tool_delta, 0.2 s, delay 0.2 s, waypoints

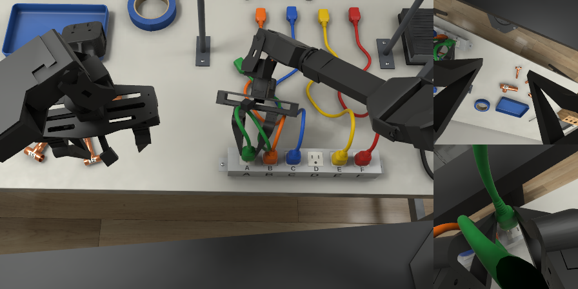R 63 762 298, -16 51 -84, -97 8 23, 25. L -141 553 221, 2 100 -3, -99 2 -15, 66. Camera 840, 0 93 38, 100 0 0

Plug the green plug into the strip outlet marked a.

R491502501498502498497 L500500500500500500500
